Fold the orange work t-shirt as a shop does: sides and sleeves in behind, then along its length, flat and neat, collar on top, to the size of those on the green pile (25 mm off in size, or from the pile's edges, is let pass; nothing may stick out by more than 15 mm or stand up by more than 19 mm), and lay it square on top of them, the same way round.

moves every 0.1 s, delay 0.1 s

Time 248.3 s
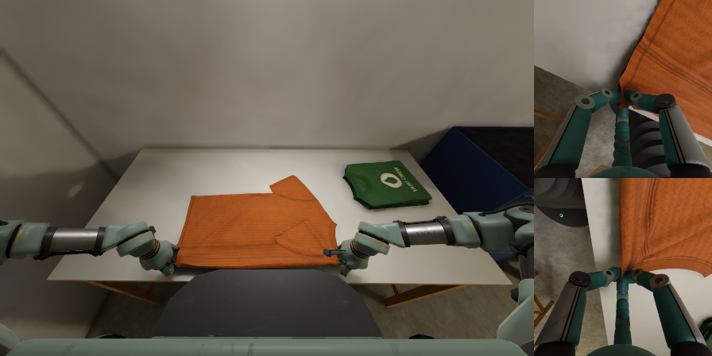C549 R568675301500600503550498587000t500488645i503504642m493503644e625577284 L412675301500600503550497587002t500510644i506495643m492495643e364569274 E500548

R500511488499500500500 L500511489
R500510489 L501510490
R501509491 L501508491
R501506493 L501505494
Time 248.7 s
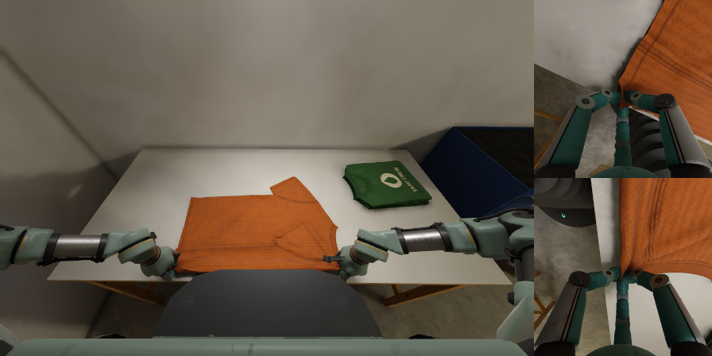C548 R568679297500600502550499587000t500488645i503504642m493503644e625580283 L412679297500600502550498587002t500510644i506495643m492495643e364572273 E500548

L500502496
hold
hold
R500499499
L500499499
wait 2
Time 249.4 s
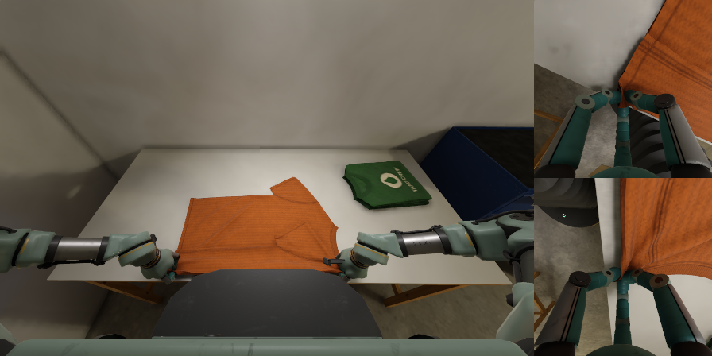C548 R568680296500600502550499587000t500488645i503504642m493503644e624581282 L412680296500600502550498587002t500510644i506495643m492495643e364573273 E500548

L500500499
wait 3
R500500498 L500500498
R500501497 L501501497
R500502496 L501502496
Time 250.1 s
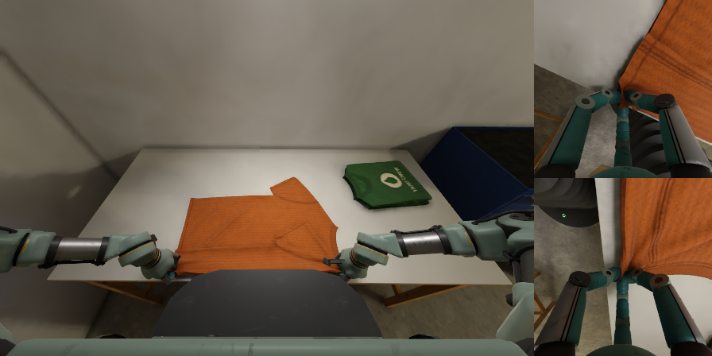C548 R568680296500600502550499587000t500488645i503504642m493503644e624581282 L411680296500600502550498587002t500510644i506495643m492495643e365573273 E500548

R500503495 L501502496
R500503495 L501502496
R500503496 L500502496t500483490i480513484m521512484
R501501497t500511493i491493492m514493490 Lt500491494i488508491m513508491
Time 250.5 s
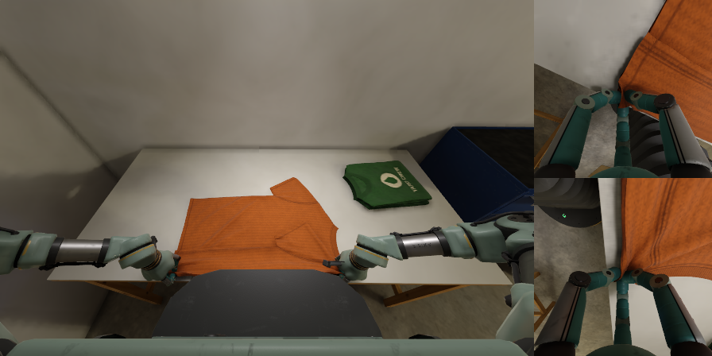C548 R568681295500600502550499587000t500488645i503504642m493503644e624582282 L412681295500600502550498587002t500510644i506495643m492495643e365574273 E500548

Rt500496499i508503501m496503499 L498500498t500506500i505498500m496498500
R502499498t500485502i520510505m483511503 L498499498t500517502i517491503m484491503
R503498498t500483502i523511505m480512503 L498498498t500519503i520489504m482489504
R503498498t500486502i518510504m484510503 L498498498t500515502i516491503m484491503
